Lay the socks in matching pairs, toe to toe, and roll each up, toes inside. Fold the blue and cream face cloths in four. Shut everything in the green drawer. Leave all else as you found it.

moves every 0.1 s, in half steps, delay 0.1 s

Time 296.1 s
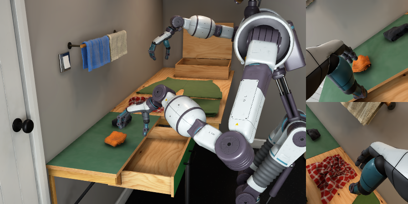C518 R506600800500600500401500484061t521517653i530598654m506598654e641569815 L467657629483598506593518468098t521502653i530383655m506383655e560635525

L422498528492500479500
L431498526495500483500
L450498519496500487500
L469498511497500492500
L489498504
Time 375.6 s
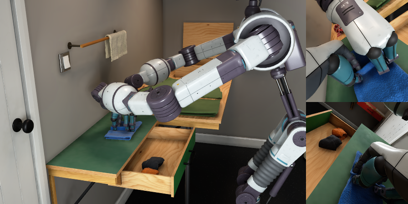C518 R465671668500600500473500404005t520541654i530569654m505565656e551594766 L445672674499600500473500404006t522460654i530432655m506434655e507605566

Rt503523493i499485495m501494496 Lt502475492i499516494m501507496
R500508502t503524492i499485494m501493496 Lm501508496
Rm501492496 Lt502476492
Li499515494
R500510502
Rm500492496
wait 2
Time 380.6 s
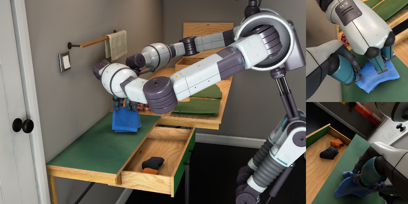C518 R469642669500600500472500404001t520544653i529566654m506566655e552580774 L449644675500600500473500404001t523457654i531435655m506437654e503594560

R552486511e528486533 L552488511
R556488512e533490536 L556488512
R556494512e532496532 L556494512
R552500513e531498530 L552500511
R550500511e531498528 L550500511
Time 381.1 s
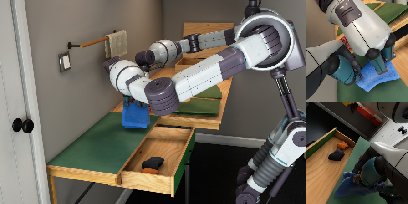C518 R483639672500600501472501404001t520544653i529566654m506566655e559577783 L463640678499600500473500404001t523457654i531435655m506437654e505595555

R550502511e533498528 L550502511
R552502511e532498526 L552504511
R552502511e532498526 L552502511
R551504509e532500524 L552502511
R550504511e532500524 L551504509
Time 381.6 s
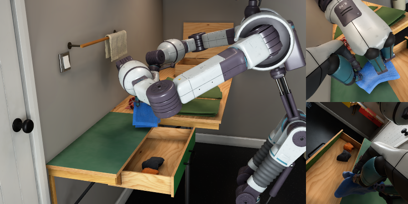C518 R497639675500600500472501404001t520544653i529566654m506566655e568576790 L477641681500600500473500404001t523457654i531435655m506437654e507596552

R551504509e532498524 L551504509
R551506507e531500522 L551506507
R549504508e531500520 L549504508
R548508506e531502518 L549508508
R548514506e531504518 L548514506
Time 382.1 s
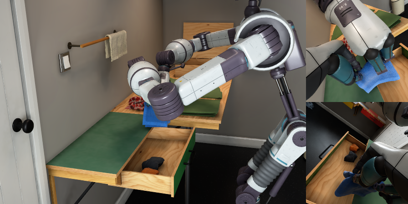C518 R511640678500600500472500404001t520544653i529566654m506566655e577576796 L491642683500600500473500404001t523457654i531435655m506437654e509598551

R546516506e530504516 L546516506
R546520504e528508514 L546522504
R544522503e528508514 L544522503
R537522502 L537522502
R529516502 L529516502
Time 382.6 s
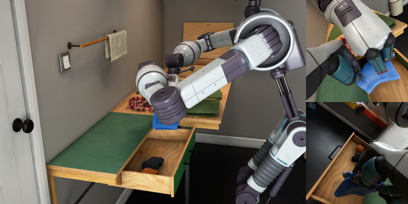C518 R524646679501600500472501404001t520544653i529566654m506566655e585578800 L504647684500600500473500404001t523457654i531435655m506437654e511602549

R521514501 L521514501
R515510501 L515510501
hold
L502502500
hold
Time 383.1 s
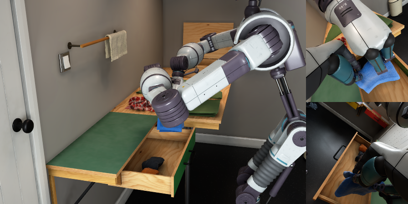C518 R529649679501600500473501404001t520544653i529566654m506566655e588579802 L509650685500600500473500404001t523457654i531435655m506437654e512604549

hold
hold
hold
hold
hold
hold
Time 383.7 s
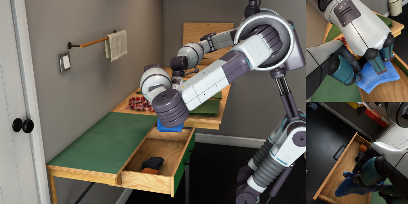C518 R529648679501600500473501404001t520544653i529566654m506566655e588579801 L509650684500600500473500404001t523457654i531435655m506437654e513604549

hold
R506522492504500501500 L507522494506500499500
R513544487510500500500 L512546489512500497500
R513552485516500497500 L513554485516500497500
R508544488518500496500 L508546488518500496500
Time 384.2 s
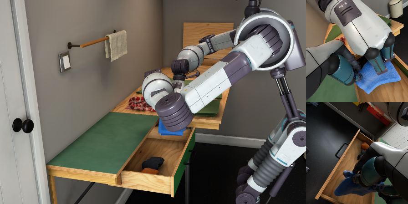C518 R531655678502600505473506404001t520544653i529566654m506566654e586582800 L511656683501600505473506404001t523457654i531435655m506437654e516607546

R507536494520500496500 L507538494519500494500e532520468
R506530501520500496500 L504532499519500494500
R505522503520500496500e462498478 L503524503521500495500
R506520507521500493500 L505524505521500495500
R506518507521500493500 L506520507521500493500
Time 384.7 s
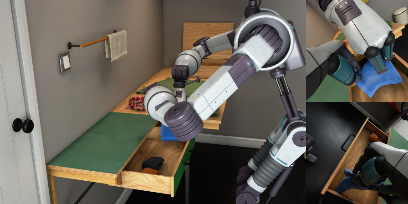C518 R533664679507597525474526407001t520544653i529565654m506565654e575585792 L513665684507596526474527407000t523457654i531435656m506437654e526615537

R506518509521500495500 L506520507519500494500
R507516511521500495500 L506518509520500496500
R507514511521500493500 L507516511521500495500
R505514511521500493500 L505516513521500493500m501507496
R505512513520500496500 L505516515521500493500
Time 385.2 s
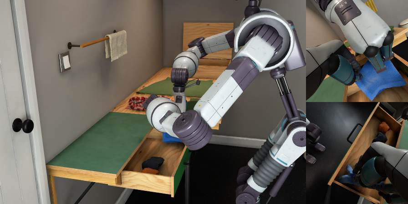C518 R535668682512590541475543413001t520544653i529565654m506565654e568585787 L515669687512590542475543413000t522456654i531434656m506437655e532621536

R503510516520500496500 L506514517520498496500
R505510515519500494500 L508512517518500496500
R505508513515500495500 L505508513514500497500
R502504510510500498500 L502504510510500498500
L501502506506500499500
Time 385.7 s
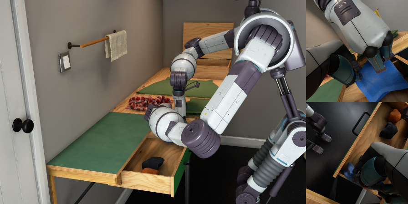C518 R536670686516582555478557421001t520544653i529565654m506565654e562585782 L517672692516582555478557421000t522456653i531434656m506437655e541631539

L500502502
hold
hold
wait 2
R500508500502500500500 L500506500
R500514498 L500512498e500500500
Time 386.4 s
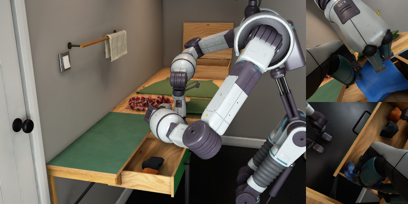C518 R536671687516581556478558422001t520544653i529565654m506565654e561585782 L516672692516581557478559422000t522456653i531434656m506437655e542633540

R499520494e492506490 L499520494
R496522491502498500500 L495522489
R494520483 L494520483
R492514475500500500500 L490512475
R492510471 L491510469
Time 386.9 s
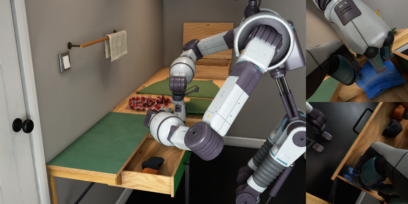C518 R535676684516580557479560423001t520544653i529565654m506565654e559587779 L515677689516581557478559422000t522456653i531434656m506437655e544634539

R491510467498500500500 L491510467498500500500
R491512469 L489510470
R492512471496500501500 L490512474496500501500
R490512474495500503500 L492516473494500501500
R490512474495500503500 L492514473494500501500e497484484
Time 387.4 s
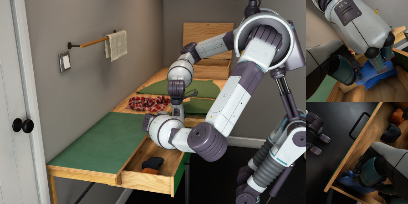C518 R532679675515582555478557421001t520544653i529565654m506565654e554592772 L513680680515582554478557421000t522456653i531434656m506437655e546632533

R492514473494500501500 L492514473494500501500
R494516473494500501500 L490514474494500501500
R492518475492500502500 L492518473492500502500
R493518477493500504500e496510493 L492518475493500504500
R493518477493500504500 L493516477493500504500
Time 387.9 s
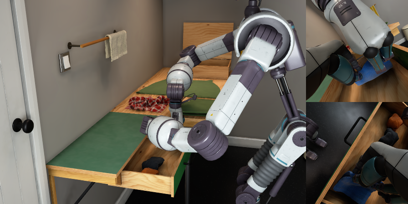C518 R530684668514585550477552418001t520544653i529565654m506565654e553596768 L510685673514586549477551417000t522456654i531434656m506437654e546629530

R492518475490500502500 L493518477492502502500
R493518477490500502500 L491518477492500502500
R493522479492500502500 L491520479490500502500
R493520479491500504500 L493520479490500502500
R494518481491500504500 L493520479490500502500
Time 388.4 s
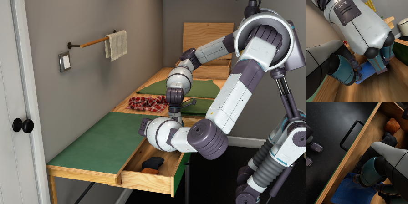C518 R528689661512589543476545414000t520544653i529565654m506565654e554600766 L508690667512590542476544414000t522456654i531435656m506437654e545626528

R497518484492500502500 L496518482492500502500
R497514488494500501500 L495514489495500503500e493490495
R498510490494500501500 L496510491496500501500
R499508494 L497506495496500501500
R499504496
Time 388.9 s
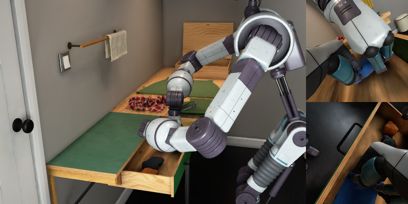C518 R527693658511592539475540412000t520544653i529565654m506565654e555603765 L507694663511592538475540412000t522456654i531435655m506437654e544625527

L500500498
L500500498
hold
hold
R499502496 L499502496502500500500
R496502493504500499500 L498502492506500499500
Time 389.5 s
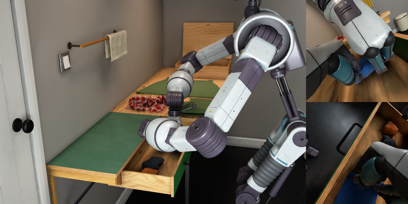C518 R527693658511592538475540412000t520544653i529565654m506565654e555604765 L507694663511592538475539411000t522456654i531435655m506437654e544624526

R496502491506500499500 L496504491508500498500
R495502489508500498500 L496504491508500498500
R497504488508500498500 L498506490508502498500
R497504488508500498500 L497506488508500498500
R498506490508500498500 L497506488508500498500
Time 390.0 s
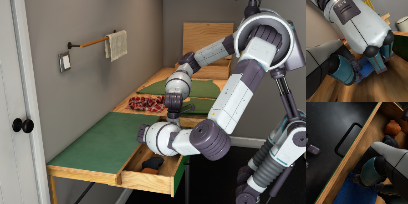C518 R526694655512589544476546415000t520544653i529565654m506565654e551604758 L506695660512589545476546415000t522456654i531435656m506437654e548627526

R498506490506500499500 L498506490506500499500
R498504492504500499500 L499506494503500497500
R499504496 L499504496503500497500
R500502498502500500500 L500502498
hold
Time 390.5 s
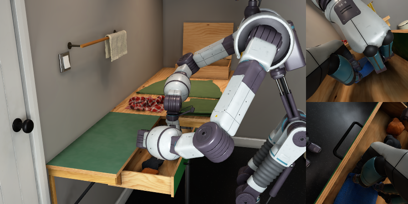C518 R525695653513587548476549416000t520544653i529565654m506565654e548605755 L506696659514586548477550417000t522456654i531435656m506437654e550629526

R500500500
hold
hold
R500500502 L500500502
R501500506 L501502506
R504502509 L502502510
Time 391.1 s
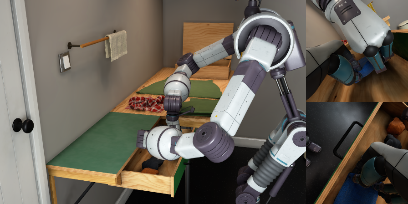C518 R525695654513587548476550416000t520544653i529565654m506565654e549605755 L506696659514586548477550417000t522456654i531435656m506437654e550629526

R505502511 L503502512
R503502514e502492510 L503502514
R503502516 L503502516500500502500
R503500516 L503502516
R503500516 L503502516
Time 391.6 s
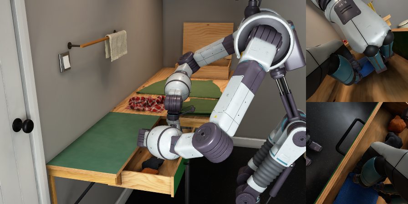C518 R526696657513587548476550416000t520544653i529565654m506565654e550604758 L507697662513587548476550417000t522456654i531435656m506437654e550630528

R503500514 L503500516
R503500516 L503500516
R503500516 L503500516
R503500516 L503500514e492498508
R503500514 L503500514
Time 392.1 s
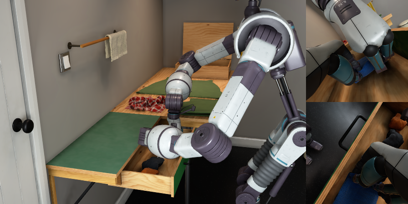C518 R527696661513587548476549416000t520544653i529565654m506565654e552603761 L508697667513587548476550417000t522456654i531435656m506437654e549632530

R503500514 L501500512
R505502511 L502502510
R502500508 L502500508
hold
hold
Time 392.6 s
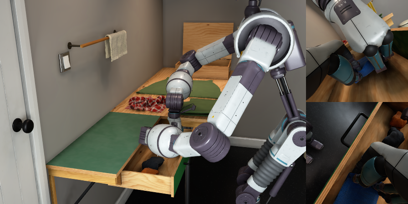C518 R528696664513587548476550416000t520544653i529565654m506565654e554602764 L508697669513587548476550417000t522456654i531435656m506437654e548632532

hold
Rt503520493i500490496m501495497 Lt501479493i498513494m500504497
R500498500t502507497i501501499m500505499 L500498500t500492497i499500498m500494499
Rt501493499i501514500m500515500 Lt499507499i499485500m500483500
R500498500t501487500i501518500m500518500 L500498500t499513500i499485499m500482500
R500498498t501484501i500518501m500515501 L500498500t499515500i499484499m500483500
Rt500491501i500509501m500507501 Lt500509500i500491499m500492500
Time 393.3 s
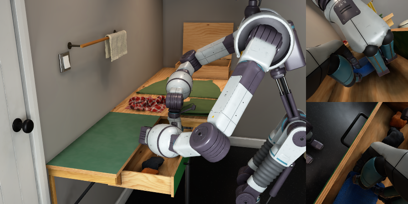C518 R528695664513587548476550416023t521537653i530580654m506581654e554602764 L508697669513587548476550417023t521464653i530421655m506420654e548631531

R500498500t500497500i500502500 L500498498t500503500i500497500m500497500
Rm500499500
Rt500501500 Lt500499501m500501501
hold
Lt500499500m500501500
R499494496 L500496498
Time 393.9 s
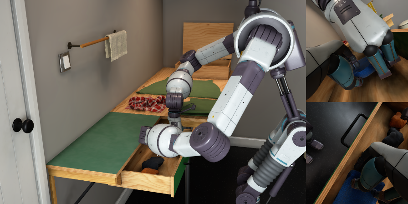C518 R528695664513587548476550416033t522532653i530585654m506584655e553602764 L508696669513587548476550417033t521469654i530416654m506415655e548631531

R498488490 L497488495498500500500
R495478485498500500500 L495480489496500501500
R494472483496500501500 L494476483496500499500
R494464483494500501500 L494468481494500499500
R495460485490500502500 L494460481492500502500
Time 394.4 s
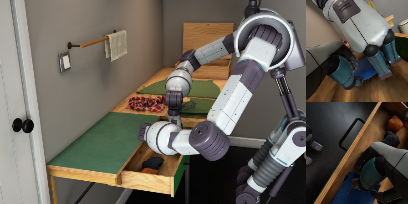C518 R527690660513588546476548415032t522532653i530585654m506584655e552600763 L507692666513588546476548415032t521468653i530416654m506416654e546627528

R495456489486500503500e507482523 L494456483488500503500
R497458495482502504500e515484531 L495458485484500503500
R497458497480500504500e522488536 L495458487483500506500e467452481
R498462498480500504500e526490535 L495458489482500504500e470454486
R498466498483500506500 L496460491484500503500e474462492
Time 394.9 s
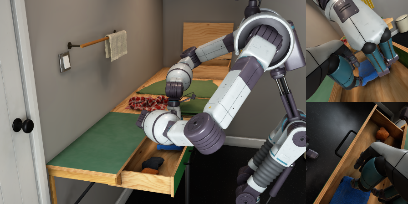C518 R526678657509594532475534409032t522532653i530585654m506584655e556597771 L506680661509594534475535410032t521468653i530416654m506416654e539615522

R500472500485500505500 L496468493486500503500e478470495
R500484500490500502500 L499482496
hold
hold
R500502500 L498500500
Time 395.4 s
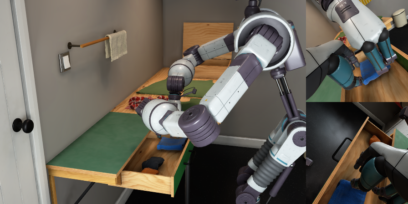C518 R525673657507597524474525407032t522532653i530584654m506584655e559596775 L505675660508596526474528407032t521468653i530416654m506416654e536611521

hold
hold
R502482526496504501500t500496500i500504500m500504500 L493474489496494501500t500504500i500496500m500496500
R504462552490510502500t500493500i500507500m500508500 L485448479494488501500t500507500i500493500m500492500
R503448567489512505500t500491500i500509500m500510500 L480430476492482502500t500510500i500491500m500490500
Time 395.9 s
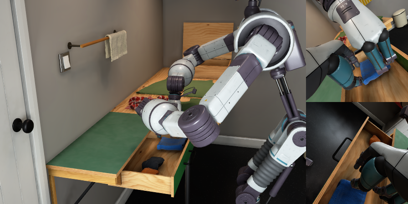C518 R525671660507597522472523407036t521530653i530586654m506586655e565594781 L503671658506597525477526406035t521470653i530414654m506414654e536607519

R504448571487512505500t500493500 L481430478492480502500t500507500
R498446574487514505500m500503500e577458571 L477426481492480502500m500497500
R498446572489514505500e576456565 L479430486492480502500
R493446571489514505500e577458559 L481432496494480501500
R493448569486514503500 L485434505498478500500
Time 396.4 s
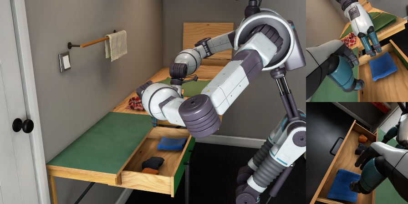C518 R525657677504599511460511409052t521522653i530594654m506594655e581585796 L498654653501598519493519402051t521478653i530406654m506406654e535598513

R491444570489516505500 L484432512502476502500e492474494
R491444568491520506500 L481434515504474501500
R489444568492522508500 L479438515504474501500
R487446569492524508500 L477440517504474501500
R483446569492524508500 L476438522504474501500
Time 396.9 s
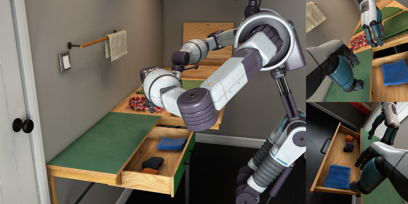C518 R522640697497600499443498418052t521522653i530594654m506594655e608573810 L492634656496598520518520404052t521478653i530406654m506406654e532592513

R481446570492524508500 L475438524507472503500
R481444570494524508500 L475440526507472503500
R478444566494524508500 L475440526505474503500
R476444565492524508500e556466512 L475440526504474501500
R475442563492524508500e551466509 L475440526504474501500
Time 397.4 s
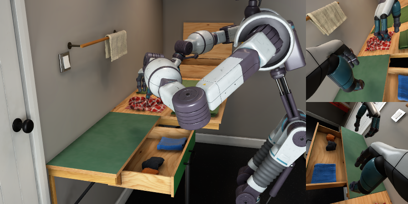C518 R517626714490599493428488431052t521522653i530594654m506594655e622567814 L486619662490597523539525411052t521478653i530406654m506406654e528593517

R474442559492524508500 L476438528505478503500
R471442556492524508500 L477436528503480505500
R469440552494524508500 L480436529503482503500
R468436548496524509500 L479434533503482503500e458490550
R468434542496522509500 L479434535503482505500e455486555
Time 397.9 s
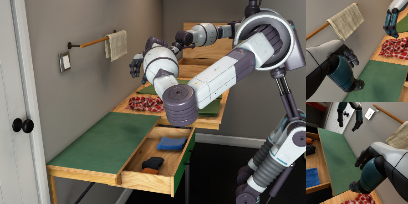C518 R509608731480597489415477453052t521522653i530594654m506594655e634559816 L478600671483596524557529424052t521478653i530406654m506406654e517593531

R470430540497520507500 L482432537503484505500
R470428540499520506500 L484432540503484503500
R468424538500522508500 L483432543503484503500
R469426538500522508500e496482501 L483434543503484505500
R469424536499520506500e488480501 L481434543503482505500
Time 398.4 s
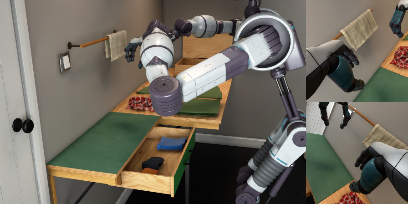C518 R500588742471595492409470471052t521522653i530594654m506594655e634555816 L473581682476594523568534435052t521478653i530406654m506406654e505588549

R467422534500520508500 L481436545503482505500
R465426535500520508500 L479440546503484503500
R462426533500520508500 L477440546503484503500e469462571
R462428531499522506500 L476444546503482505500
R458432530497522507500 L474448547503484505500
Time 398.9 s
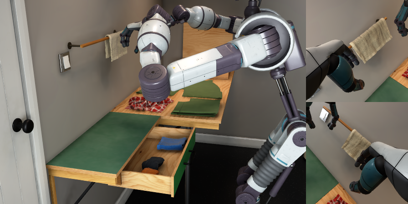C518 R491570751465593496407464487052t521522653i530594654m506594655e630552816 L467566693470593522575537446052t521478653i530406654m506406654e497582565

R453438529500520508500 L472452547503486503500
R449440528501518506500 L466452551503488503500
R445442527501516504500e445484492 L463450553501490504500
R437444528501512504500e447482491 L458454552500492502500
R433448529501510504500 L456460553500494502500
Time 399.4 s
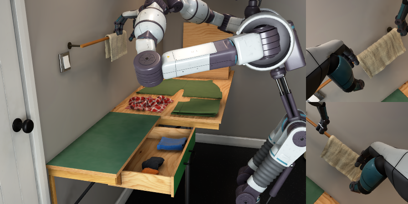C518 R478552759460592501408460504052t521522653i530594654m506594655e617549814 L459552706464591519581541457052t521478653i530406654m506406654e492572585

R431462530501510504500 L451472548501494504500e494468548
R430478528501508504500 L448484542501494504500e497476540
R438496524 L452498531e498490529
R448508516 L458506524e500500518
R463512508 L469510515e500504510
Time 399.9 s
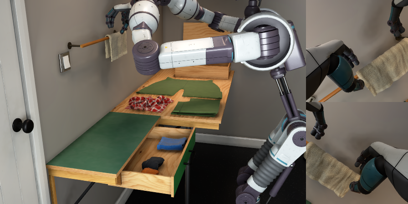C518 R458544768459591504410458511052t521522653i530594654m506594655e600547810 L445546719462591517582541461052t521478653i530406654m506406654e490564599

R477508505 L480506511502500502500e501502506
R488506503 L491506504
hold
hold
hold
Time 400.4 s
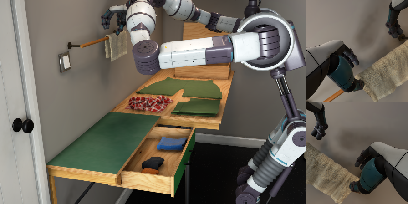C518 R454545769458591505410458511052t521522653i530594654m506594655e597548809 L441547721462591518582542461052t521478653i530406654m506406654e491565600

hold
R498504500 L498504500
R496508501 L497508503
R494512501 L495510503
R494510501 L494508501
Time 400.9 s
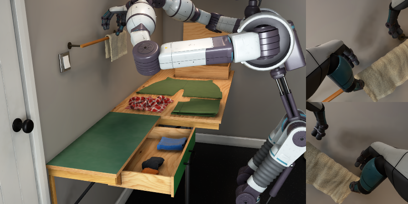C518 R453546769458591505410458511052t521522653i530594654m506594655e597548809 L440548721462591518582542461052t521478653i530406654m506406654e491565600

R495510503 L496508501
R497510503 L496510501
R496512501 L496510501
R496510501 L496510501
R494510501 L494510501
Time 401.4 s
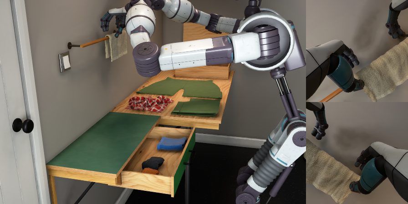C518 R452549769458591505410458511052t521522653i530594654m506594655e597549809 L439550722462591518582542461052t521478653i530406654m506406654e491567600

R494510501502502500500 L494510501
R494512501 L494508501
R496510501500500500500 L496508501
R496510501 L496510501
R494508501 L497510503
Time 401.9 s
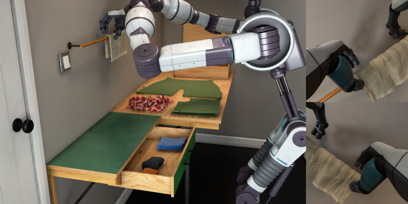C518 R450552770458591505410458511052t521522653i530594654m506594655e596550809 L437553722462591518582542461052t521478653i530406654m506406654e491569600

R494510501 L494510501
R494510501 L494510501
R496510501 L496508501
R496508501 L498506502
L498504500
